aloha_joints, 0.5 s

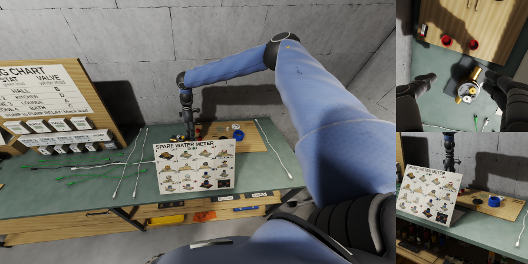R joints 97 27 -118 90 -65 5 -28, 832 -154 117, 1 1 -100, -100 0 -1, 105, tips 0 -68 177, 15 60 178, -15 59 178. Torso joints 823. Base. Head -16 46. Camera 136 -28 819, 66 -19 -72, -28 -96 0
[1.688, 0.479, -2.056, 1.564, -1.126, 0.093, -0.492, 0.69, 0.000, -0.068, 0.177, 0.015, 0.060, 0.178, -0.015, 0.059, 0.178, 0.823, 0.000, 0.000, 0.000, -0.279, 0.803]

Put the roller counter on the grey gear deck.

[1.655, 0.508, -2.010, 1.507, -1.154, 0.070, -0.221, 0.45, 0.000, -0.052, 0.177, 0.015, 0.038, 0.178, -0.015, 0.036, 0.178, 0.834, 0.000, 0.000, 0.000, -0.277, 0.803]
